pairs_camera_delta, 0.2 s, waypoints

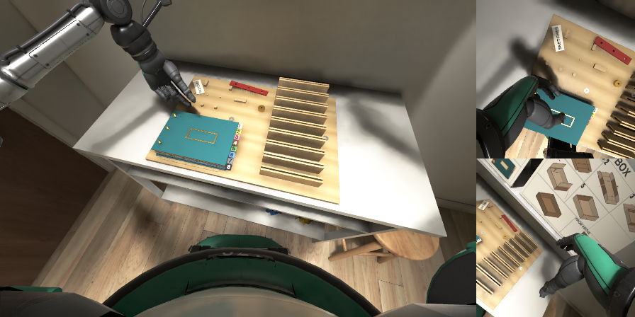R 277 -222 165, 0 50 87, 2 -87 50, 96, tips 15 -12 123, 21 106 124, 4 106 125, -13 107 122, -28 104 102. L -133 -167 476, 64 68 35, 36 13 -92, 38, tips 14 -20 124, 24 -73 125, 6 -74 125, -10 -41 66, -22 -39 59. Base. Head 1 52. Camera 447, 0 -49 -87

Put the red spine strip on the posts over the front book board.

R: position x=+0 y=+0 z=+0 rotation rx=+0.1 ry=-0.1 rz=+0.0 | L: position x=+63 y=-9 z=+2 rotation rx=+9.7 ry=+5.9 rz=+12.7 grip=-1 thumb thumb_x=+0 thumb_y=+0 thumb_z=+0 index index_x=+0 index_y=+0 index_z=+0 middle middle_x=+0 middle_y=+0 middle_z=+0 ring ring_x=+0 ring_y=+0 ring_z=+0 little little_x=+1 little_y=+0 little_z=+0 | base forward=+0 left=+0 turn_left=+0.1 | head pan=+0.1 tilt=-0.1
